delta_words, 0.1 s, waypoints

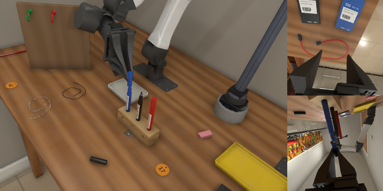R -3 362 529, 45 15 -88, 89 -2 45, 12. L 238 408 110, -5 100 -2, 66 2 -75, 75. Camera 519, 6 62 78, 99 -10 0

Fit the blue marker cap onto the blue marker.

R right 1 down 10 away 1 tipaway 0 close 10 L right 0
